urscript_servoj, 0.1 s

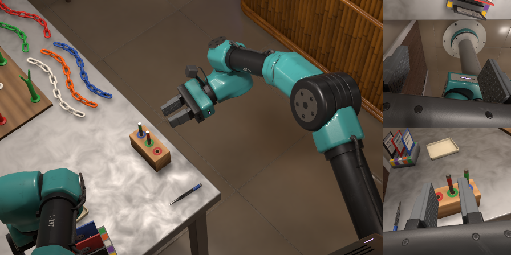R joints 3 59 65 64 75 58, 739 -84 133, 2 98 -17, 100 -2 1, 30. L joints -7 12 113 -23 60 20, 505 312 293, 0 0 -100, 0 -100 0, 94. Camera -98 264 1460, 49 -24 -84, -50 -87 -4
servoj([0.0546, 1.0333, 1.1270, 1.1093, 1.3131, 1.0139]) # right
rq_move(174) # right
servoj([-0.1278, 0.2122, 1.9745, -0.4049, 1.0389, 0.3499]) # left
rq_move(0) # left

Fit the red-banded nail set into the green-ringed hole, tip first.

servoj([0.0587, 1.0083, 1.1270, 1.1010, 1.3297, 1.0353]) # right
